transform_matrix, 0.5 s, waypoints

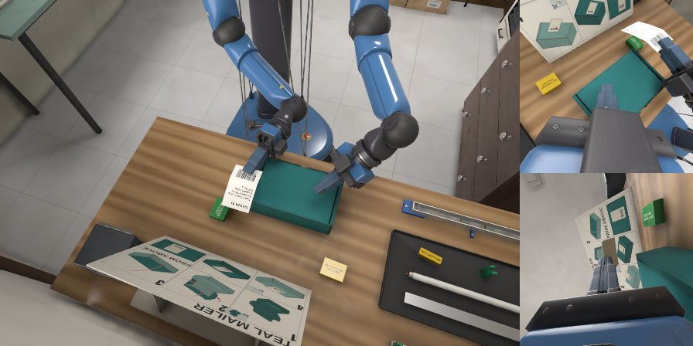R 615 -150 936, 77 -64 -4, 2 9 -100, 0. L 700 18 948, 17 -69 -71, -97 -24 0, 0. Base. Camera 1040 -134 1680, -48 1 -88, 11 99 -5
right matrix: -0.640 0.021 0.768 0.615 -0.763 0.094 -0.639 -0.150 -0.086 -0.995 -0.044 0.936; gripper: 0.000
left matrix: 0.171 -0.971 0.167 0.700 -0.684 -0.239 -0.689 0.018 0.709 0.004 -0.706 0.948; gripper: 0.000
base: 0.000 0.000 0.000

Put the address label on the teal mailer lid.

right matrix: -0.620 -0.132 0.773 0.605 -0.784 0.084 -0.614 -0.041 0.016 -0.988 -0.156 0.924
left matrix: 0.171 -0.971 0.167 0.700 -0.684 -0.239 -0.689 0.018 0.709 0.004 -0.705 0.948
base: 0.000 0.000 0.001
